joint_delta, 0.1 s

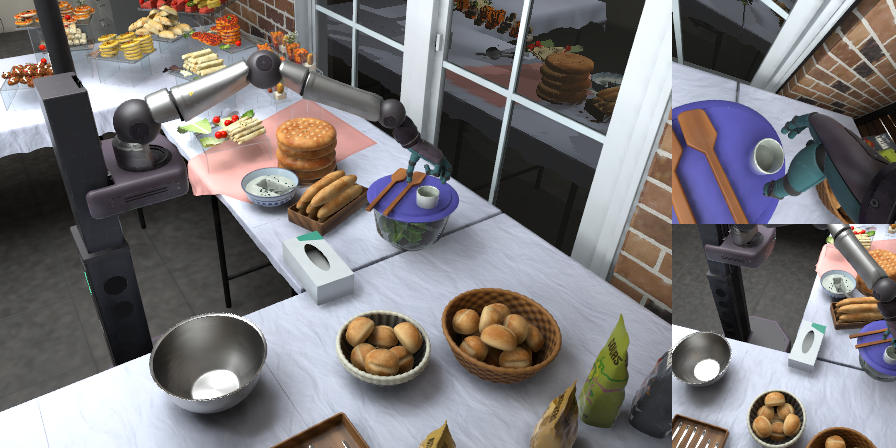R joints 10 74 -43 43 -127 -37 165, 757 -321 257, 0 0 -100, 86 -50 0, 80, tips 15 -1 125, 24 95 126, 7 95 125, -10 40 66, -22 39 60. Torso joints 796. Camera -225 -1435 1128, 43 70 -58, 85 -52 0

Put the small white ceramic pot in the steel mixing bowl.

R512533494458501498518501t500500500i500500500m500500500r500500499l501500500
